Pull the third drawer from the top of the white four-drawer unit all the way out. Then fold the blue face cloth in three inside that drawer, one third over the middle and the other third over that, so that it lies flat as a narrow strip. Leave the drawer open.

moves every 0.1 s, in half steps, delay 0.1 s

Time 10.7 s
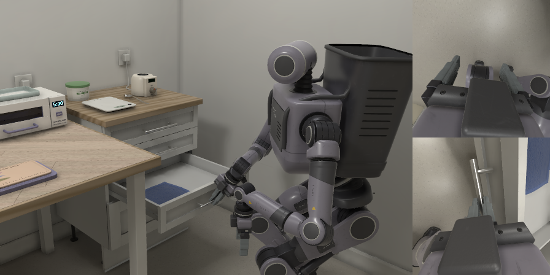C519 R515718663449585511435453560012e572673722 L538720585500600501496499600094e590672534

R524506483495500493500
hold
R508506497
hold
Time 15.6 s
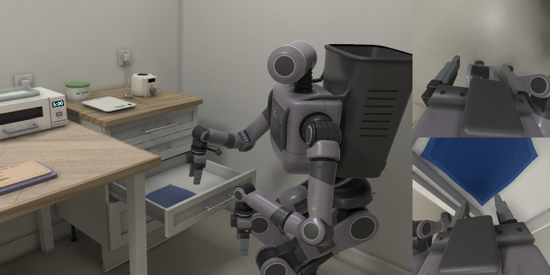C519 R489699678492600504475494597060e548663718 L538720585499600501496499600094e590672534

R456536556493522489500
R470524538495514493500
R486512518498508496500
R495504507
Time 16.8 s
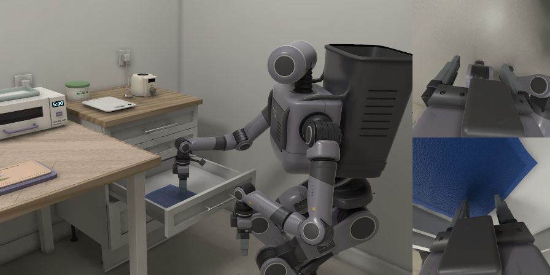C519 R478719688500600500489500599060e545663714 L538720585500600501496499600094e590672534

R498524498
hold
hold
hold
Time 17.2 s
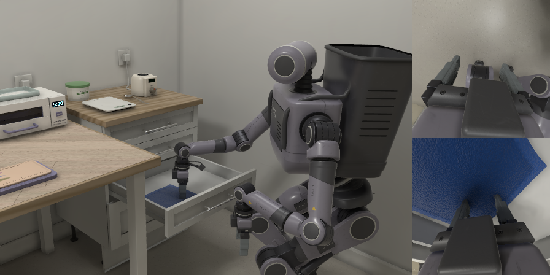C519 R478722688500600500489500599060e545663713 L538720585500600501496499600094e590672534

R500502500
R502502502
R514502512500504500500
R527504525500508500500
R536504534500510500500
R541504537500510498500
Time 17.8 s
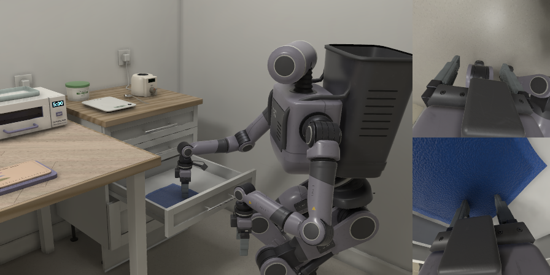C519 R483722692499600500493500600060e550665718 L538720585500600501496499600094e590672534

R545504541500510498500
R543504539502510500500
R539504536502510500500
R532504528500508498500
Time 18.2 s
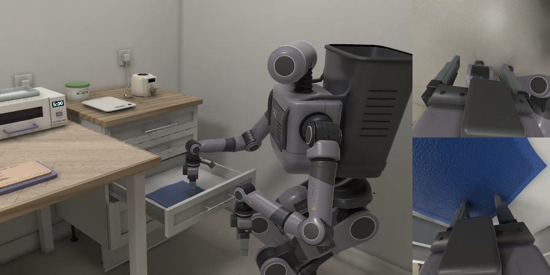C519 R491722700499600500500500600060e559667725 L538720585500600501496499600094e590672534

R518504516
hold
R502504502
hold
R502502502
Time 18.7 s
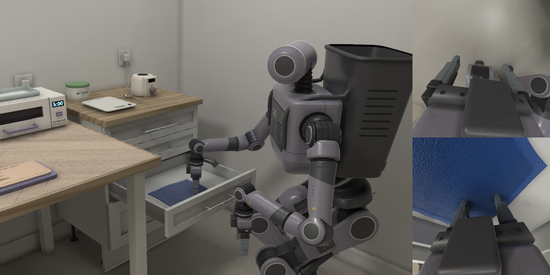C519 R493722702499600500502500600060e561667727 L538720585499600501496499600094e590672534

R502486502
R499468504500500500490
R481458523500500500480
R465458547
R455468562
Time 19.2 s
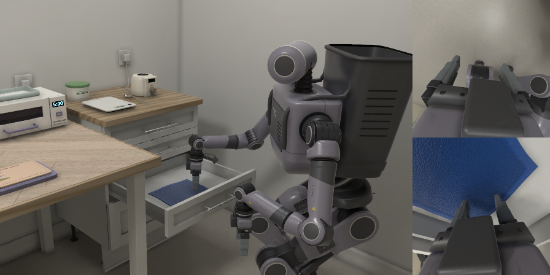C519 R491715706500600500502500600048e558664730 L538720585500600501496499600094e590672534

R452476566
R452480566
R455482562
R467488546
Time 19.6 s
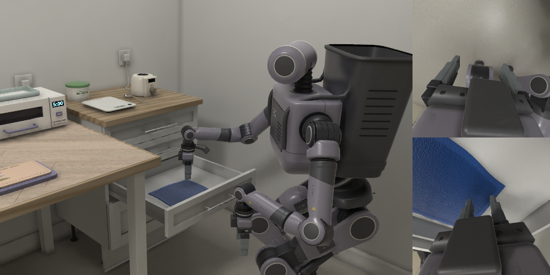C519 R481710720500600500502500600040e551658732 L538720585499600501496499600094e590672534

R479492529500502500500
R490496513
R497498504502500500500
hold
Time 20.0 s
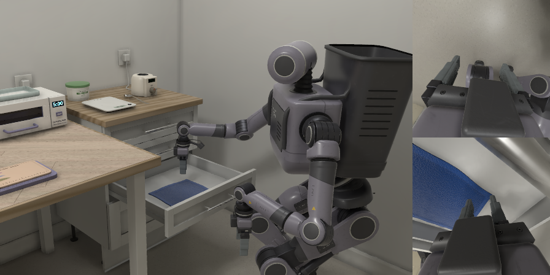C519 R477709725500600500503500600040e549656732 L538720585500600501496499600094e590672534

hold
R506518499
R510536501
R514548500
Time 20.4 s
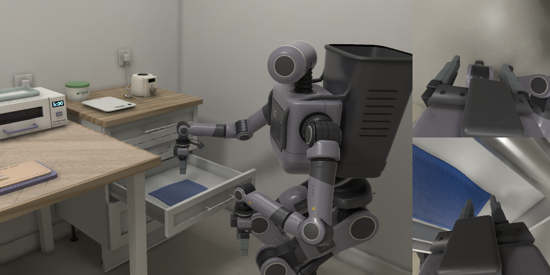C519 R478711725500600501503499600040e550657732 L538720585500600501496499600094e590672534

R514550500498500500500
R514546500
R510536501
R506520499
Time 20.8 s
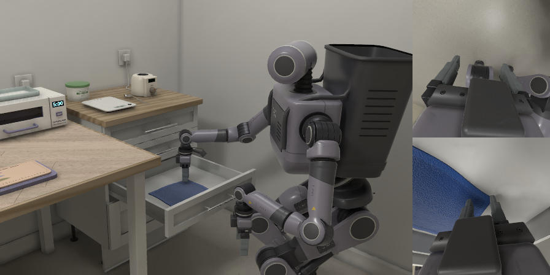C519 R481721726500600500503500600040e552659731 L538720585500600501496499600094e590672534

hold
hold
R502504502500500500500
R502504502500500500490
